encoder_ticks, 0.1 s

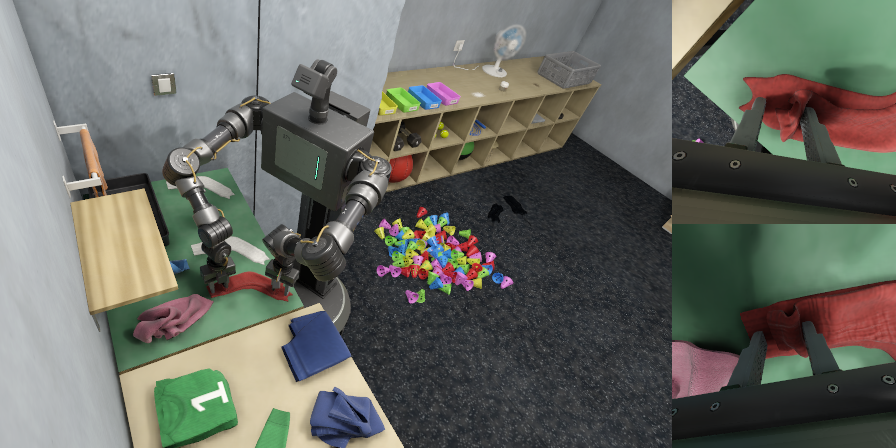R joints 87 0 -120 83 -60 0 -72, 498 -37 778, 0 0 -100, -92 39 0, 40. L joints 86 14 -123 121 -61 -20 -156, 362 136 778, 0 0 -100, 21 -98 0, 40. Torso joints 732. Base. Camera 1138 690 2058, -65 -32 -69, -56 81 15
3036,2046,679,2995,1370,2053,1223,40,3025,2209,646,3420,1349,1816,277,40,732,0,0,2048

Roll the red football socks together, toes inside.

3051,2050,687,3011,1361,2058,1233,40,3043,2212,653,3440,1340,1828,294,40,733,0,0,2048
